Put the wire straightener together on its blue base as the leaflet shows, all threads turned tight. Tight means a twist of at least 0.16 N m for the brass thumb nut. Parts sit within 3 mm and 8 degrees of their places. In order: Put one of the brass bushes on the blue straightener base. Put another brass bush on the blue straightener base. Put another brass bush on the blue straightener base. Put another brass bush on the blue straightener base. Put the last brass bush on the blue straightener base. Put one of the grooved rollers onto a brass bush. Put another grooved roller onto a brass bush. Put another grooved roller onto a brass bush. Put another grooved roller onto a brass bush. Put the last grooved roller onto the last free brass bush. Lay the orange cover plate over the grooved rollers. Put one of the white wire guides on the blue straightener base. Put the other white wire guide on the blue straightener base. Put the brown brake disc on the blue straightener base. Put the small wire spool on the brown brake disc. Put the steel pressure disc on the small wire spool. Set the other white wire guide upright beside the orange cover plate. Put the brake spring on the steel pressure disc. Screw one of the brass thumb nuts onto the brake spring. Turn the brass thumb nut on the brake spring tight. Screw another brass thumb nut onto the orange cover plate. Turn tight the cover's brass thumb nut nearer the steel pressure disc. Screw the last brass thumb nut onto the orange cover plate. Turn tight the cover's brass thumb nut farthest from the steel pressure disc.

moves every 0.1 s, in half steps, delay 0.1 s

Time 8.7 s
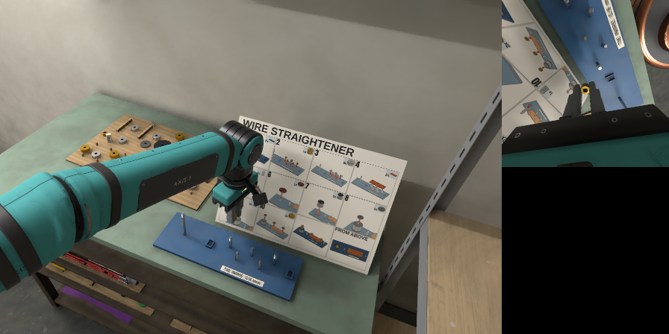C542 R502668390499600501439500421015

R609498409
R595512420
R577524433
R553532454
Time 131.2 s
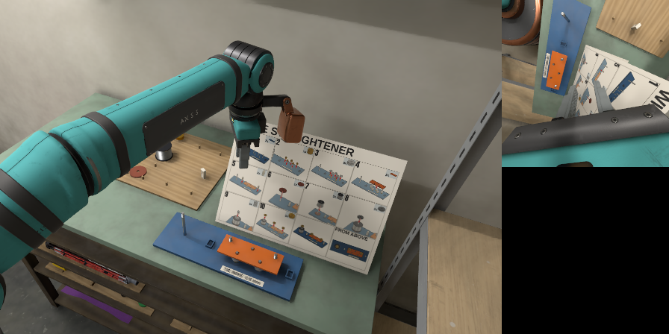C542 R502631406501600499477501597030

R431498640502456501500
R423500634502458501500
R415506620502462501500
R411520601502468501500
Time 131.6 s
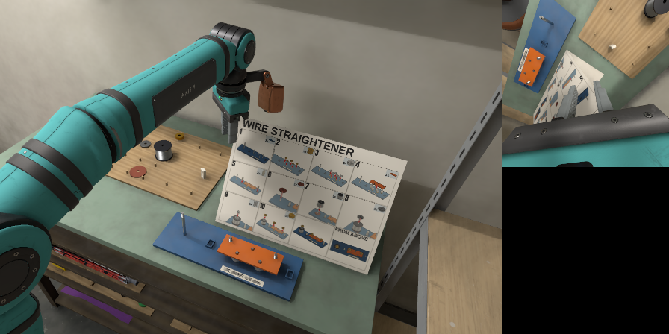C542 R493631428500600499455501589030

R416552579502474501500
R429586559502480501500
R445616542
R462636529
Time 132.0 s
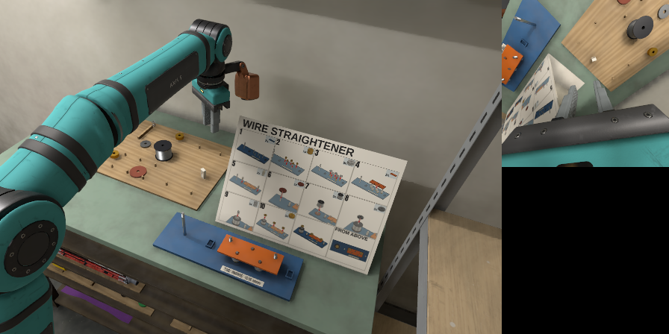C542 R481637442500600500441500581030

R474644518
R483642509
R486628505
R492608501
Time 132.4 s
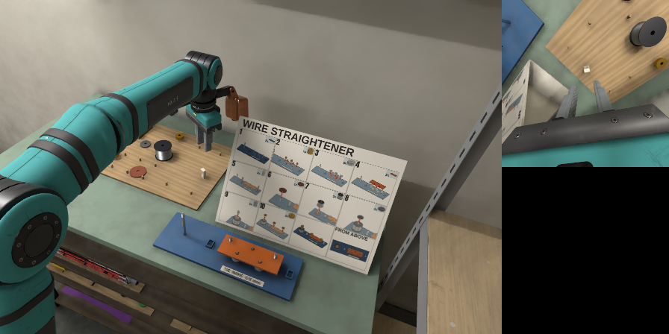C542 R476659446500600500439500579030

R494582501
R497558498
R497534498
hold
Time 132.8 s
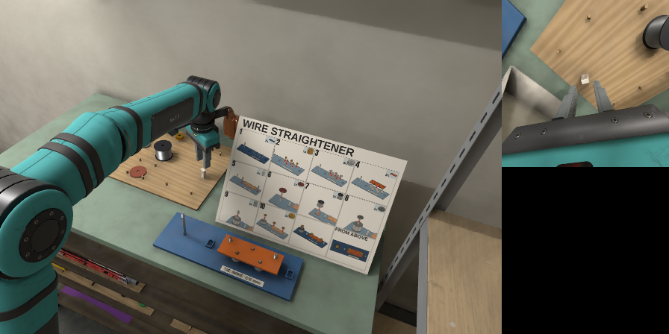C542 R475674447500600500439500579030

R498504499
hold
hold
hold
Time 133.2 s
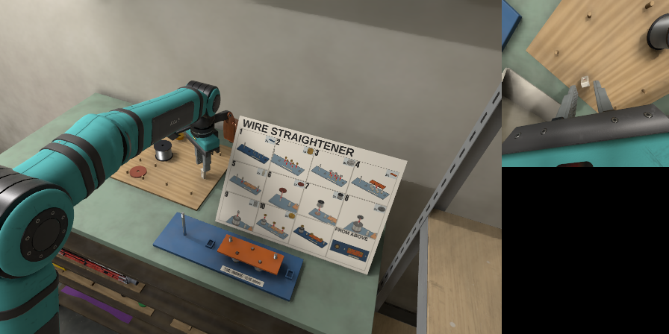C542 R475676447500600500439500580030

R498510499500498500500
R498522499500496500500
R498532499
R498534499
R497528498
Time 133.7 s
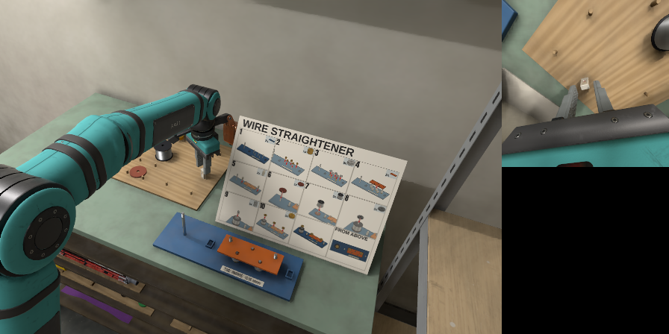C542 R475679447499600500438500579030

R497520498
hold
hold
hold
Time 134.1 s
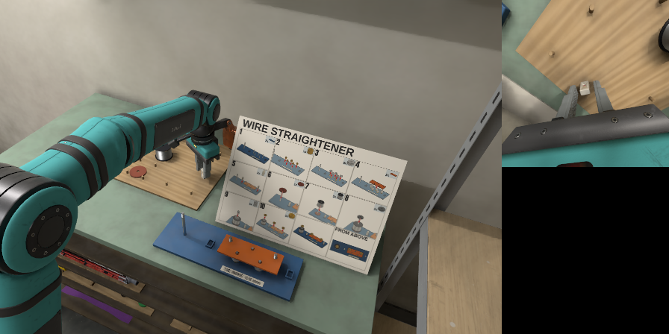C542 R475683447499600500438500578030

R500498497501500498478
hold
hold
hold
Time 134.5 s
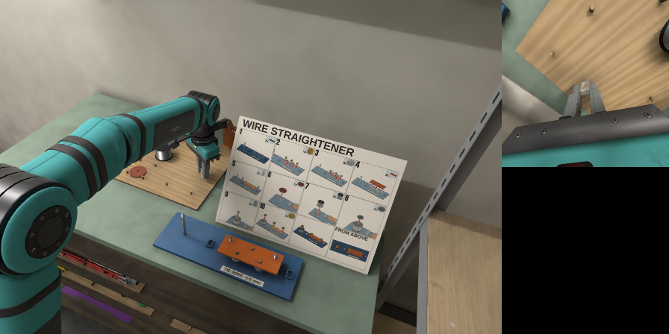C542 R475683447500600500438500578015

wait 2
R498470499
R498440499
R498400496
R498372493
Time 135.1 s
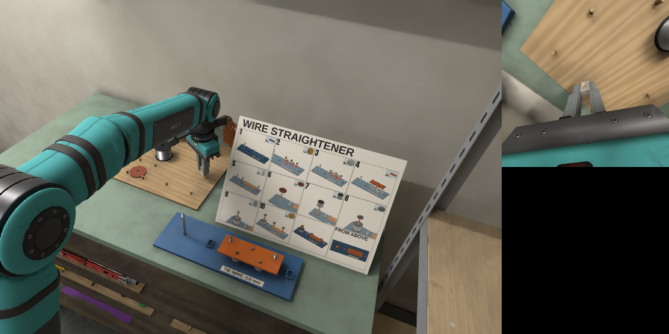C542 R475679447500600500438500578015

R499356489
R498348483
R499346476
R499348466
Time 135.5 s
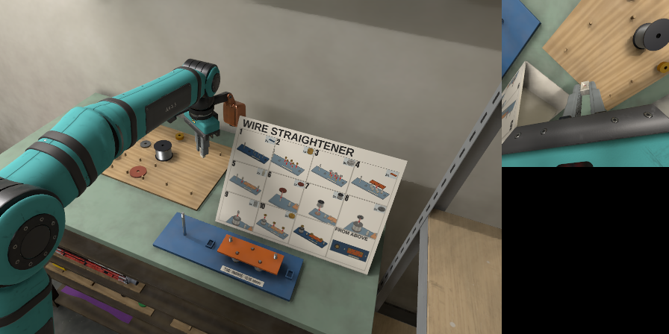C542 R475658445500600501438499578015

R498354450
R498364432497504500500
R497390406497510500500
R502422384500516500500
